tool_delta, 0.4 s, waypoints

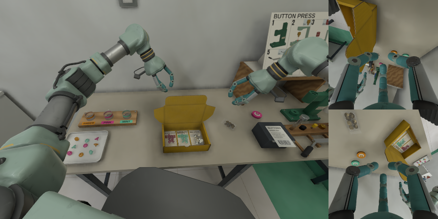R 306 367 430, -48 86 14, -86 -43 -27, 27, tips 0 -22 147, 18 11 146, -18 11 146. L 10 366 517, 48 87 -13, -59 43 69, 27, tips 0 21 147, 18 -11 146, -18 -11 147. Base. Head 16 45. Camera 595, 0 71 70, 100 0 0

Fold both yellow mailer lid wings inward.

R499499501500500500501i500500500m500500500 L499501501500500500500t500501500i500500500m500500500 B477406623 E501500
